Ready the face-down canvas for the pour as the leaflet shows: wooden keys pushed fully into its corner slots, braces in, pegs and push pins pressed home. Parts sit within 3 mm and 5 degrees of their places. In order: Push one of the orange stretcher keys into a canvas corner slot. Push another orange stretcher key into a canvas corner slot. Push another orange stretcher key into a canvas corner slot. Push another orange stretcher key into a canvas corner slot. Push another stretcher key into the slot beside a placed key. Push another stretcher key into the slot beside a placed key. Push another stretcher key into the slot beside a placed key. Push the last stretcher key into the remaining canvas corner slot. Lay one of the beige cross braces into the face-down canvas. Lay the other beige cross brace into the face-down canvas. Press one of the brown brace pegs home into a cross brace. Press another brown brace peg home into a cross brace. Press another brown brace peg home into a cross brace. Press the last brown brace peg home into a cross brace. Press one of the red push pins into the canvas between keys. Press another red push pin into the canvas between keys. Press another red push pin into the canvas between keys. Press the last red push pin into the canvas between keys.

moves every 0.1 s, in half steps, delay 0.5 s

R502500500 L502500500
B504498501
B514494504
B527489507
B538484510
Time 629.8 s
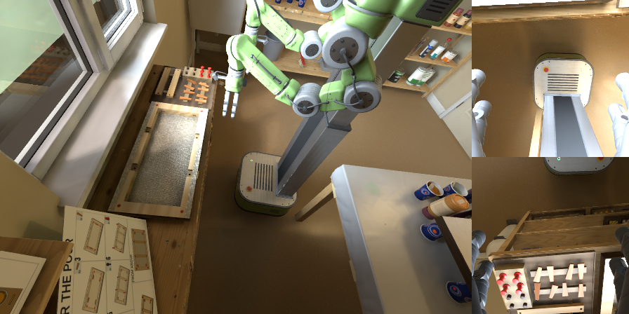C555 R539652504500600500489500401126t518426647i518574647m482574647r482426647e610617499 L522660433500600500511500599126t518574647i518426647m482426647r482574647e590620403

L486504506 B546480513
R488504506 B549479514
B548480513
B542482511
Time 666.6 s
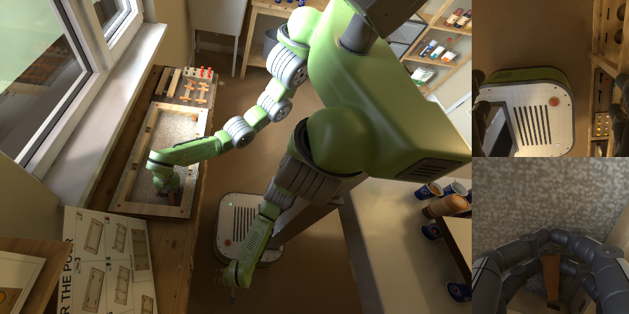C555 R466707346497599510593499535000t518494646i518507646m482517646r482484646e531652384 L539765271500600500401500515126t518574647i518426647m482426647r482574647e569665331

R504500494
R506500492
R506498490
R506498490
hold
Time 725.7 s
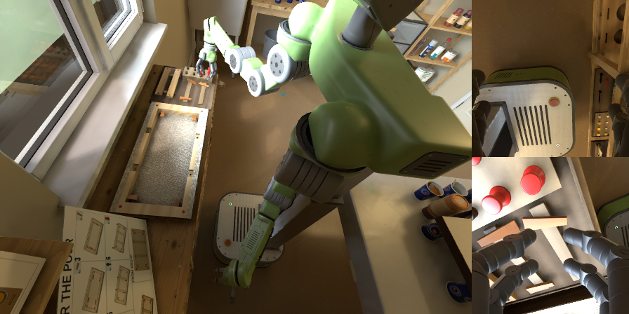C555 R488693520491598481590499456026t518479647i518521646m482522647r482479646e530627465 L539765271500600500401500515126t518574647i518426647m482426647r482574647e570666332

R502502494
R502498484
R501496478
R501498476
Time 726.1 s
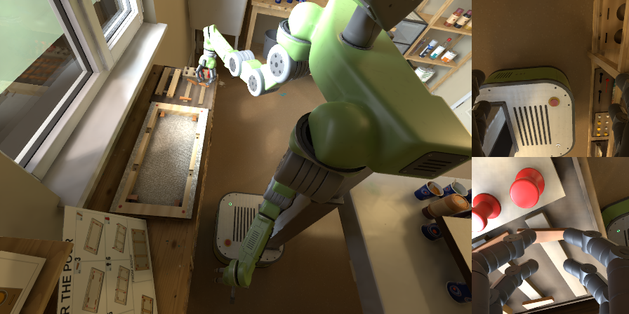C555 R488702520491598481590500456026t518479647i518521646m482522647r482479646e530631465 L539765271500600500401500515126t518574647i518426647m482426647r482574647e570666332

R499498478500498500500
R499498482500496500500
R498486492502488498500
R494466500506472496500
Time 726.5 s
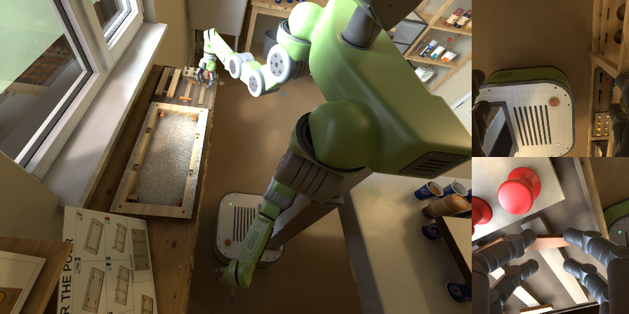C555 R488703518490598482590501456026t518479647i518521646m482522647r482479646e531633462 L539765271500600500401500515126t518574647i518426647m482426647r482574647e570666332

R490460504510460496500
R488470504514452498500
R486480502514446498500
R488488502514446500500
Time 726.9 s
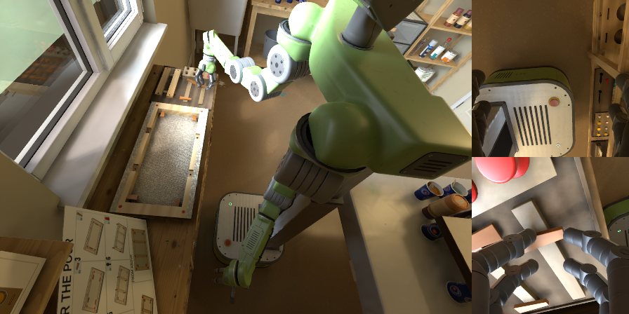C555 R487703514491598482591500458026t518479647i518521646m482522647r482479646e531635459 L539765271500600500401500515126t518574647i518426647m482426647r482574647e570666332

R488492502516446502500
R488494502516446502500
R488492502514446504500
R488492502514446506500
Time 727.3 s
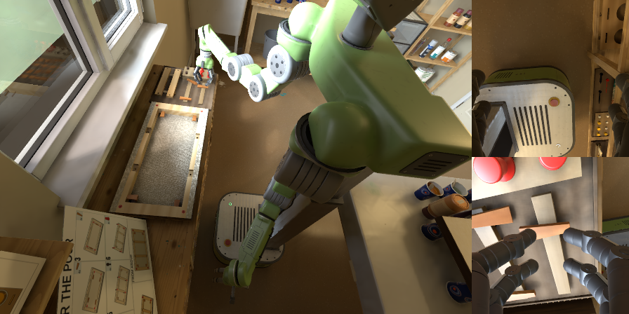C555 R484696516499599490600500494026t518479647i518521646m482522647r482479646e528630458 L539765271500600500401500515126t518574647i518426647m482426647r482574647e570666332

R490494502514448508500
R490494502512448510500
R490494502510446510500e514502488 Le500502500
R490492504510446512500
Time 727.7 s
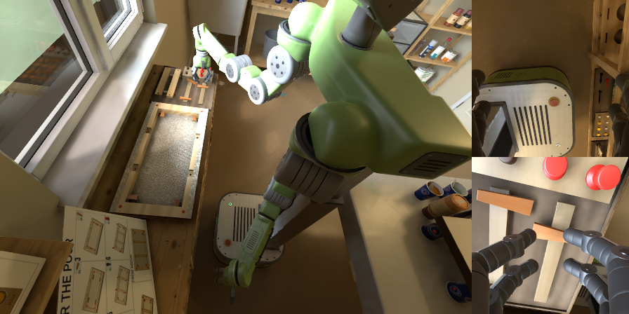C555 R481695517500600501593500536026t518479647i518521646m482522647r482479646e527631454 L539765271500600500401500515126t518574647i518426647m482426647r482574647e570666332

R490492504510448512500
R492494502508452512500
R492494502506460510500
R496496500502474506500
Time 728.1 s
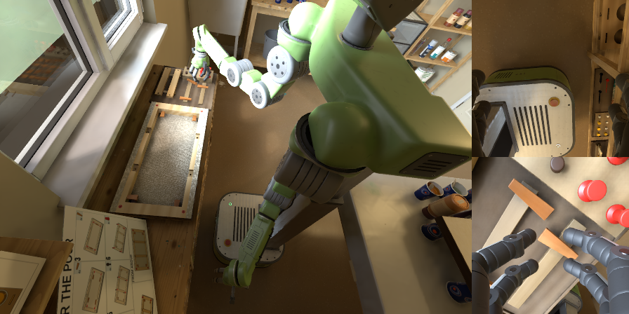C555 R479694518492599508575500566026t518479647i518521646m482522647r482479646e530633451 L539765271500600500401500515126t518574647i518426647m482426647r482574647e570667332

R500496500500488504500
hold
hold
hold
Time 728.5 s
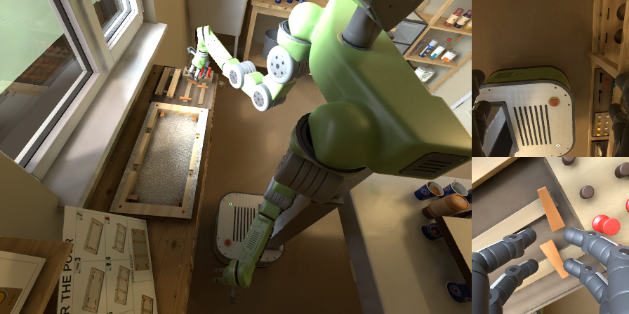C555 R476693519481598510545500589026t518479647i518521646m482522647r482479646e532634450 L539765271500600500401500515126t518574647i518426647m482426647r482574647e570667332

hold
hold
R502498494
hold
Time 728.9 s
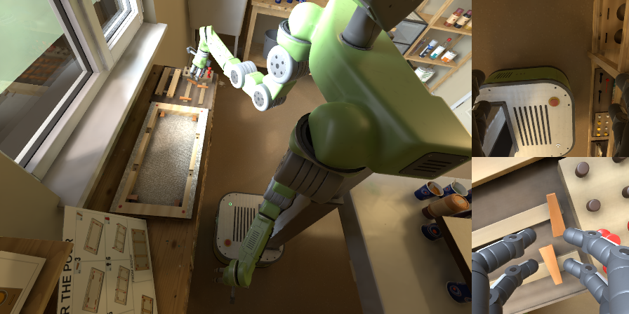C555 R475692520478597509537500593026t518479647i518521646m482522647r482479646e533634450 L539765271500600500401500515126t518574647i518426647m482426647r482574647e570667332

hold
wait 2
R500482498e498504500 Le502512506
R500470498
R502478498
